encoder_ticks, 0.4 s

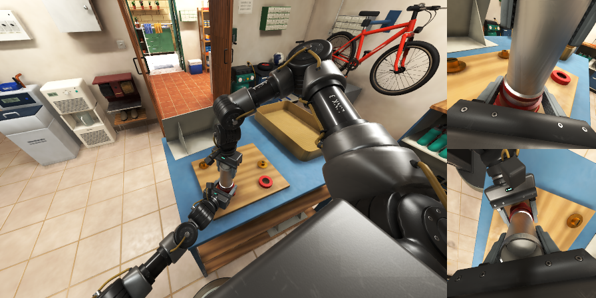R joints 110 33 -125 117 -62 4 -127, 467 -256 991, 0 0 -100, 89 45 0, 58. L joints 29 -5 -74 77 4 -19 -153, 472 -264 888, 49 -84 -26, -86 -50 0, 73. Torso joints 806. Base. Camera 121 -42 1506, 63 -36 -69, -50 -87 0
3295,2429,624,3379,1347,2094,601,58,2374,1992,1209,2922,2096,1836,306,73,806,0,0,2048

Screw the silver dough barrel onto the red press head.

3274,2439,655,3375,1321,2088,1234,48,2374,1992,1209,2923,2097,1834,306,63,805,0,0,2048
